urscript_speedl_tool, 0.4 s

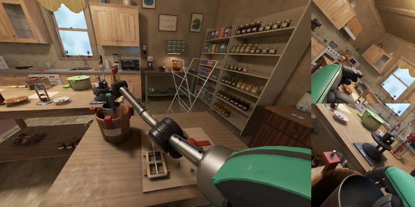R -280 333 598, -14 98 13, -62 -19 77, 96, tips 14 -10 123, 22 111 121, 4 109 125, -13 105 121, -28 100 105. L -524 128 155, -5 -8 100, 96 25 7, 96, tips 15 12 123, 21 -106 124, 4 -106 125, -13 -107 122, -28 -104 102. Base. Head -36 23. Camera 1371, 1 45 89, 100 -3 0

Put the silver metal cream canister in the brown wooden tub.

speedl(in_tool([0.000, 0.000, 0.028, 0.02, -0.01, 0.00]), a=5) # right
rq_move(17) # right
set_thumb([0.003, -0.003, 0.000]) # right
set_index([-0.003, -0.003, 0.000]) # right
set_middle([0.002, -0.006, 0.002]) # right
set_ring([0.001, -0.003, 0.000]) # right
set_little([0.000, 0.000, 0.000]) # right
speedl(in_tool([0.000, 0.000, 0.000, 0.00, 0.00, 0.00]), a=5) # left
rq_move(0) # left
set_thumb([0.000, 0.000, 0.000]) # left
set_index([0.000, 0.000, 0.000]) # left
set_middle([0.000, 0.000, 0.000]) # left
set_ring([0.000, 0.000, 0.000]) # left
set_little([0.000, 0.000, 0.000]) # left
set_base([0.000, 0.000, 0.000])
set_head([0.00, 0.00])
